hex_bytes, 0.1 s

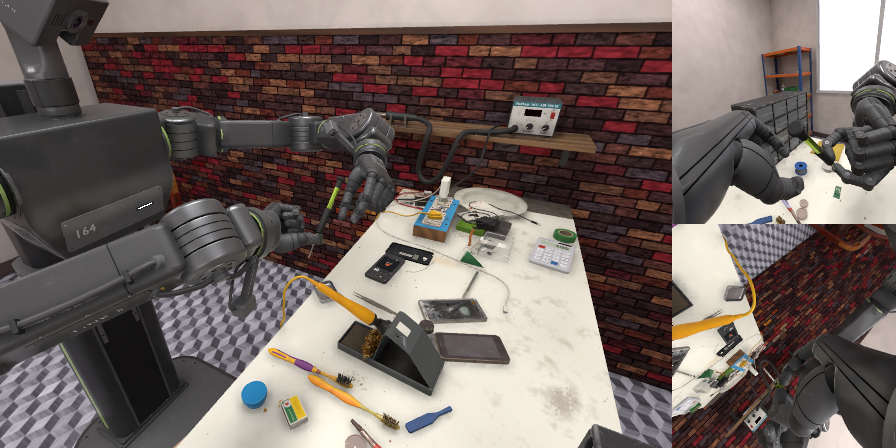R -26 261 440, 88 24 40, -46 29 84, 0, tips 14 29 91, 17 45 91, 5 38 52, -8 36 47, -18 35 43. L 21 240 470, -46 71 -53, -46 32 83, 15, tips 13 -20 104, 13 -59 105, 5 -36 62, -8 -34 56, -18 -32 50. Camera 558, 0 48 88, 100 0 0

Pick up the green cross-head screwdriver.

8077FC7FB800800800FFF800800800800800800800800800800800800800800800800800800800800800D08800800800800800800800800800800800800800800800
